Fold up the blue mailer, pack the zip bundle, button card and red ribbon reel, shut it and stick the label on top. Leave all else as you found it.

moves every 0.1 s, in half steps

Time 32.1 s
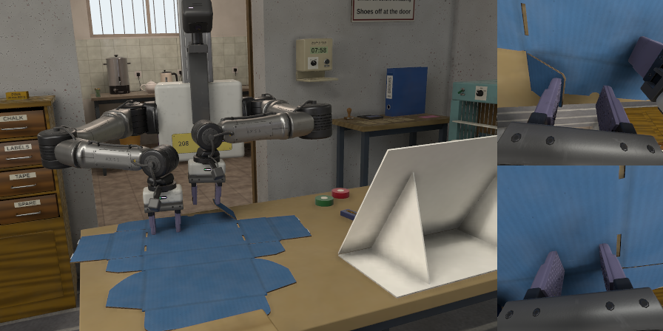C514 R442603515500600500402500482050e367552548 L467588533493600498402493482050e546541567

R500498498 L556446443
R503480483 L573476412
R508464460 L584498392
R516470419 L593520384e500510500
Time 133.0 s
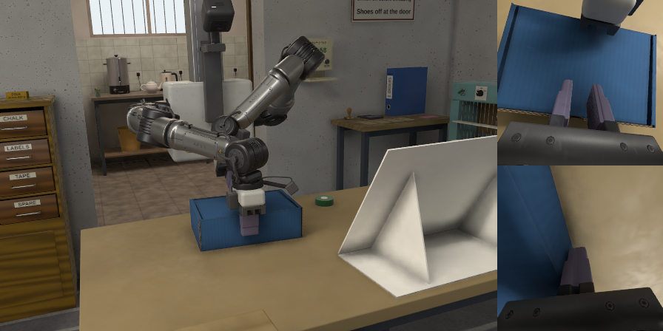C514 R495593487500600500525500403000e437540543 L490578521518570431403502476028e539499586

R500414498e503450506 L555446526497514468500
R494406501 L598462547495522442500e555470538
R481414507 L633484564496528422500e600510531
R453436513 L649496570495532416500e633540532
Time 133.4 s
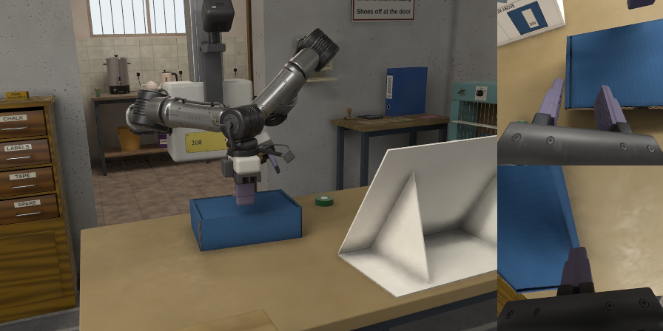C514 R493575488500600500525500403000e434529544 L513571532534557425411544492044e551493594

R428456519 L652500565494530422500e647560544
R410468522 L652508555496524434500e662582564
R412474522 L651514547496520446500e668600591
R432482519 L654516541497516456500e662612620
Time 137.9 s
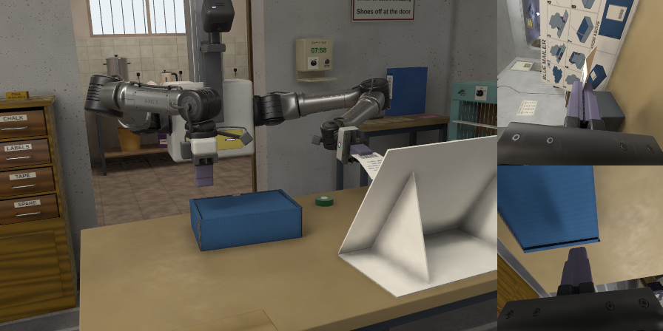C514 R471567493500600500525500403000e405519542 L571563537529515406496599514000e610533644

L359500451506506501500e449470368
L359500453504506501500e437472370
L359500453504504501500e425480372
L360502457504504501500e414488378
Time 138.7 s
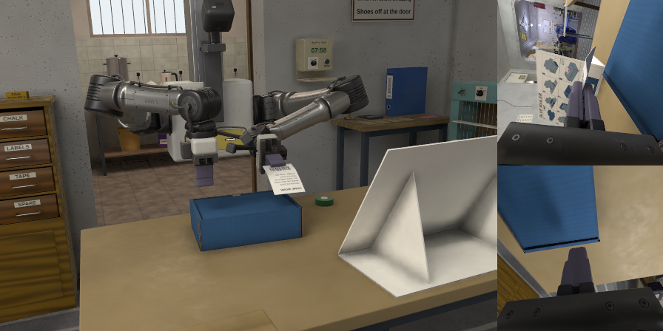C514 R471567493500600500525500403000e405518542 L511565519524520405495598519000e575527592

L357512478e377518422
R502500502 L369518480498500498500e381520436
R517506503 L407534490e412528457
R536514509 L449552500498500500500e450536475
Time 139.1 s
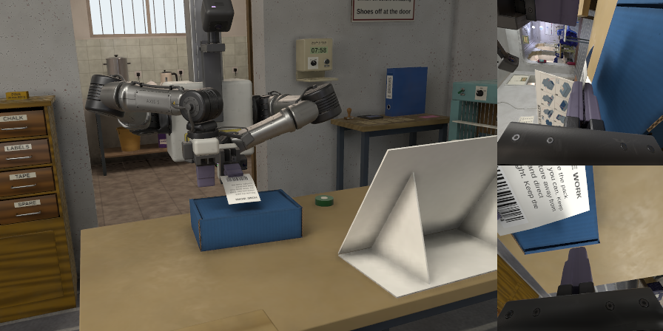C514 R473567493500600500525500403000e406518542 L487570516524518405496598517000e552532578

R566526518 L483554511
R587534525 L496546515
R577546524 L500532512
R553552518 L499520508
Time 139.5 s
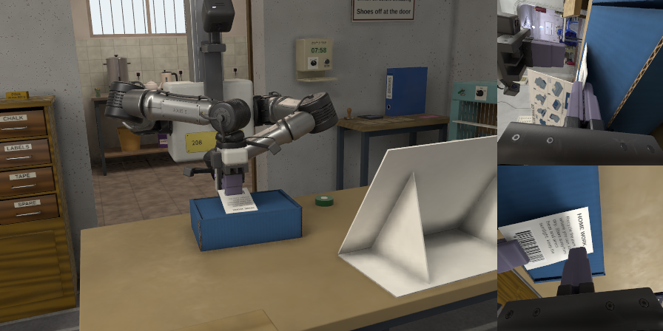C514 R488575498500600500525500403000e418523541 L486579518524517405496598517000e548538576

R526556510 L497510505
R507552505e506518497
R498538502e501512496
R498522500
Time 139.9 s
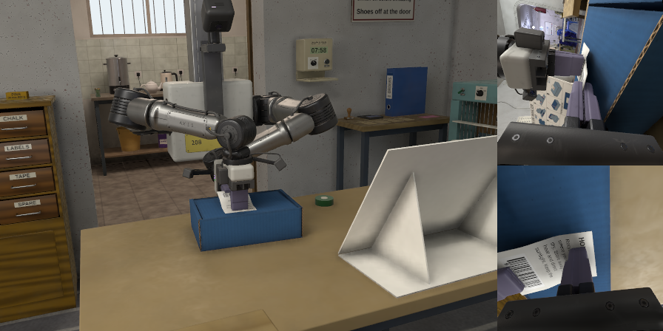C514 R490584499500600500525500403000e421527541 L485579518524517405496598517000e548539576

R500514500
hold
hold
hold
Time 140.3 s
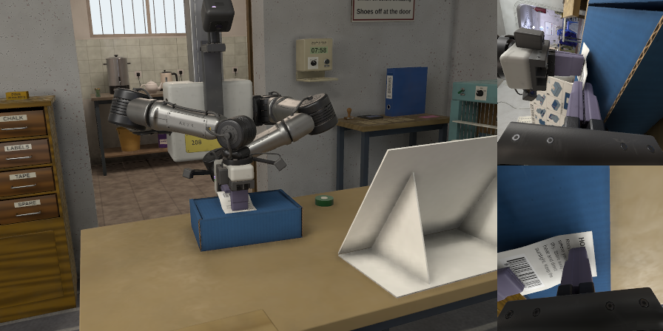C514 R490584499500600500525500403000e420527541 L485580518524517405496598517000e548539576

hold
L501500504
hold
hold
L501500504500500500513
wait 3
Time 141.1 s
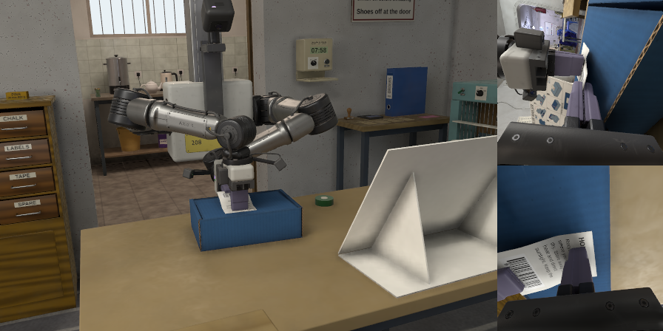C514 R490584499500600500524500403000e420527541 L485580518524517405496598517004e548539576

hold
L502500502
hold
hold
hold
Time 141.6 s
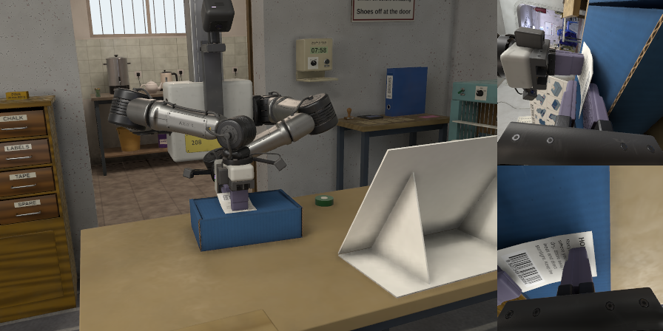C514 R490584499500600500524500403000e420527541 L485579519524517405496598517013e548539576

L497498519
L492498538
R498500502 L484496565e491496497
R498486510 L480494582e487496496
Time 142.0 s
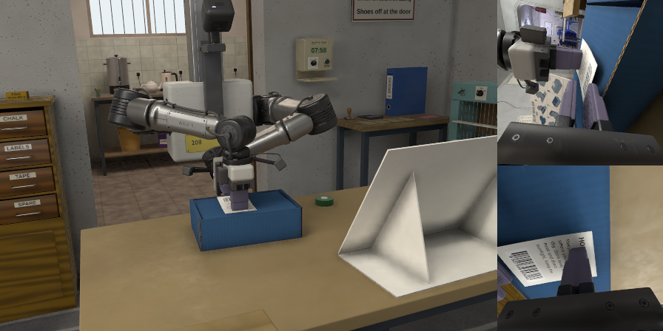C514 R490584499500600500525500403000e420527541 L484579526524518405496598517013e548539576

R492482538 L481494572e487500496
R485492561 L487496549e487500496
R485512549 L494498523e491498497
R494528523 Le496500499
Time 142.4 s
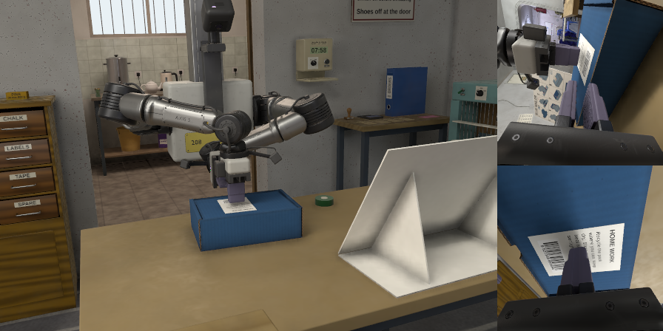C514 R488583509500600500525500403000e414523541 L481578537524517404496598517013e545538575

R499528506
R500514502 L502498500
R501500504
R500486510
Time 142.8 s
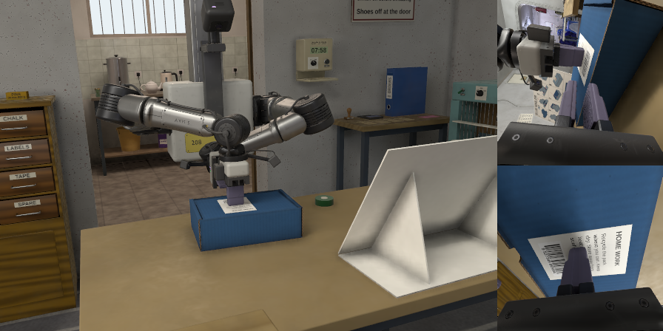C514 R487584509500600500525500403000e413524541 L481578537524517405496598517013e545539575

R491484536
R484492555
R487512545e478490501
R495528521e494502499
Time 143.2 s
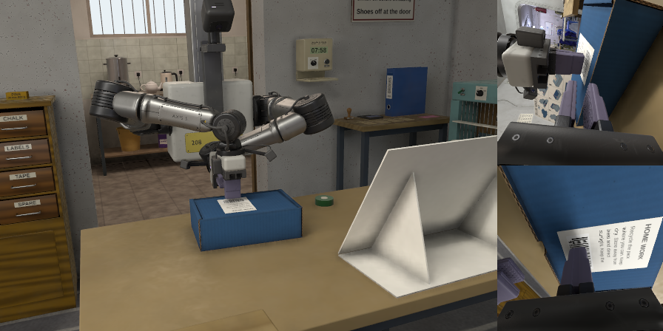C514 R485583518500600500525500403000e408522541 L481578537524517405496598517013e545539575

R501524506
R502516502
hold
hold
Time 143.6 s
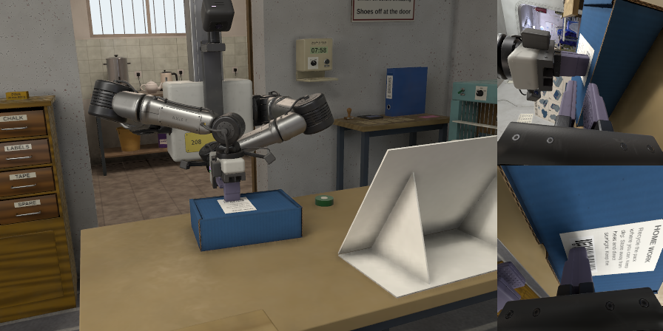C514 R485584518500600500524500403000e408522541 L481578537524517405496598517013e545539575

hold
R502494502500500500540 L509496509504506499540
R495466497500500500540 L523490515508512501540
R475420480500500500540 L542484522512520502540
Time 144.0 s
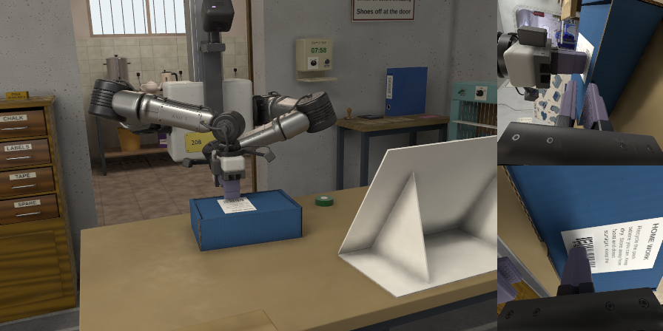C514 R485582518500600500524500403000e408521541 L483577539520520404496598520013e549537577

R449392461500500500540e460452516 L551478527517526503540
R447402460502500500540e462456516 L542480524514524502539
R459434472502500500540 L529486518510516502500
R478468487500500500537 L514494510506508501500
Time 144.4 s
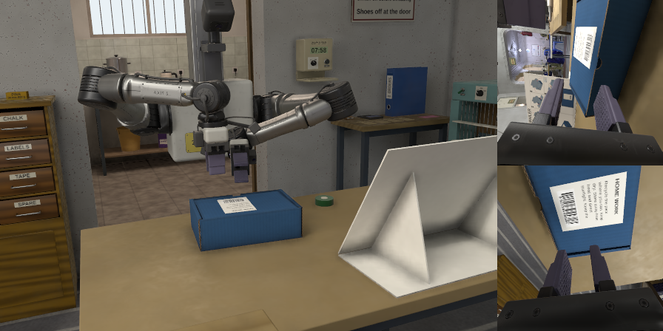C514 R475563511500600500524500403033e400513544 L491573544504530405499595530048e566531585

hold
hold
hold
hold
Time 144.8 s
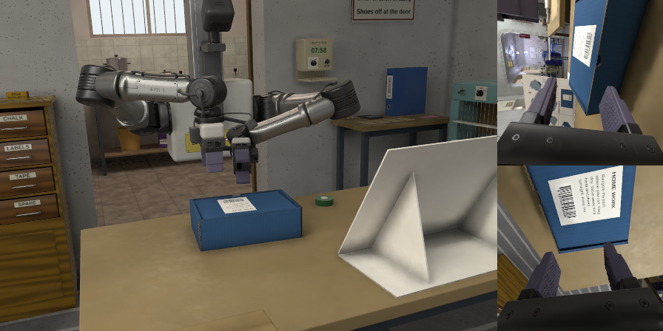C514 R474561511500600500524500403061e400512544 L492573544503531405499595531060e567530586

hold
hold
hold
L500502498
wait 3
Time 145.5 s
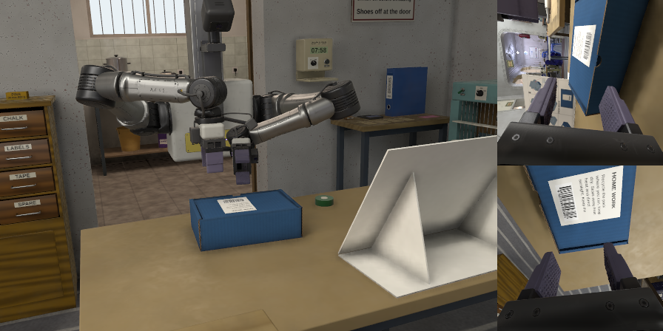C514 R474562511500600500524500403061e400512544 L492573544503531405499595531060e567530586

hold
hold
hold
hold
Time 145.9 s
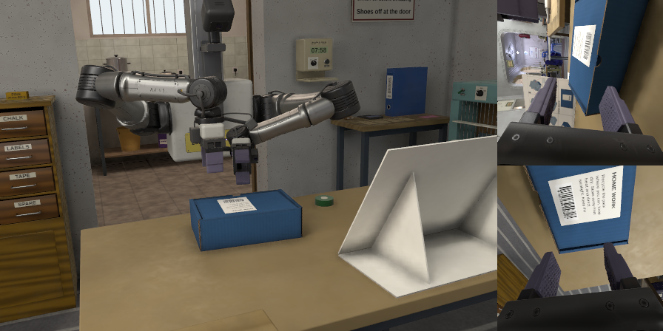C514 R474562511500600500524500403061e400512544 L492573544503531405499595531060e567530586

hold
hold
hold
hold
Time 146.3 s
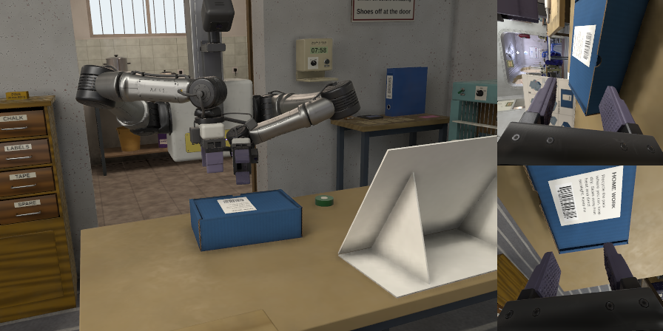C514 R474562511500600500524500403061e400512544 L492573544503531405499595531060e567530586

done
